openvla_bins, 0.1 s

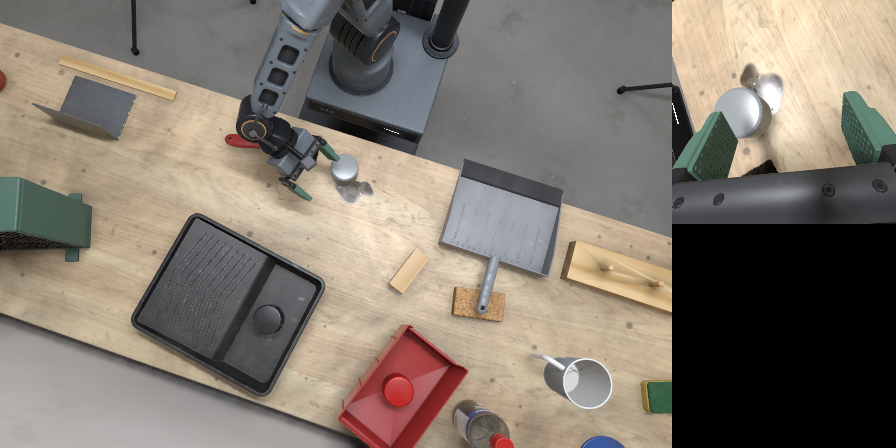R -40 -105 1096, 61 52 60, -56 82 -15, 94. Camera 1173, 0 -16 -99

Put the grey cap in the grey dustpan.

133 118 131 128 126 123 255
